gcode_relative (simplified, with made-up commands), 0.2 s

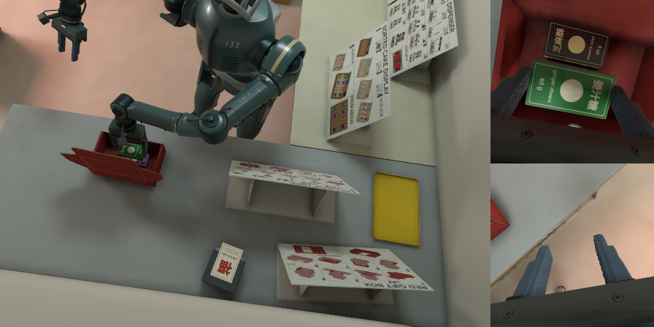R 408 -432 246, 50 0 -87, 0 -100 1, 50. L 520 -77 108, 30 15 -94, 43 -90 -1, 94. Base. Camera 725 473 1313, -33 -15 -93, -60 80 8

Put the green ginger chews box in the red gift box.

T2 G91 G1 X-0.5 Y-0.8 Z-33.9 A0.0 B0.0 C0.0 S79.8
